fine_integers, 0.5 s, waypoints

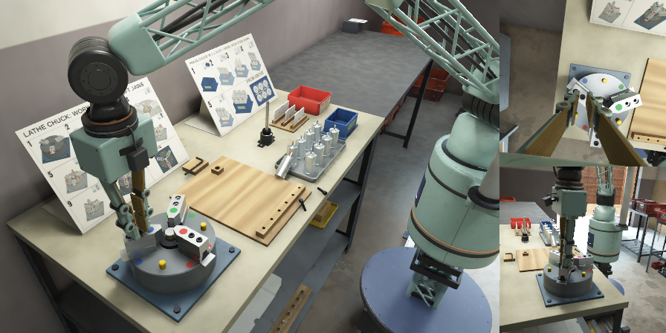R 594 813 157, 0 0 -100, 3 -100 0, 18. Base. Camera 94 1133 701, 45 -67 -58, -83 -56 1
59448,81335,15712,31378,486,-1,1791,0,0,0

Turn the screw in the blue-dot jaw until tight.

59426,81311,15696,28501,13152,12,1791,3,-7,-3
